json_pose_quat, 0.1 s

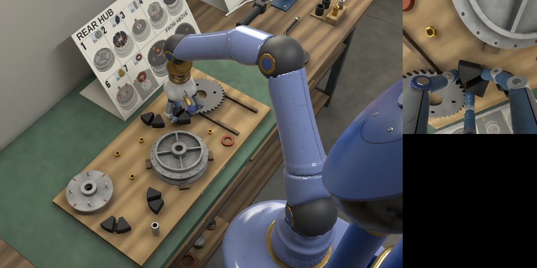R 547 -123 54, 0 0 -100, 86 52 0, 40, tips 0 -27 147, 25 15 147, -24 14 146. Camera -63 538 1157, 37 -46 -80, -77 -63 0
{"arm": {"position": [0.547, -0.123, 0.054], "rotation": [0.001, -0.492, -0.871, 0.000], "gripper": 0.040, "thumb": [0.000, -0.027, 0.147], "index": [0.025, 0.015, 0.147], "middle": [-0.024, 0.014, 0.146]}}

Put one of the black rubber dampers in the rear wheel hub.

{"arm": {"position": [0.534, -0.112, 0.087], "rotation": [0.001, -0.488, -0.873, 0.000], "gripper": 0.025, "thumb": [0.000, -0.022, 0.145], "index": [0.019, 0.010, 0.145], "middle": [-0.019, 0.012, 0.144]}}
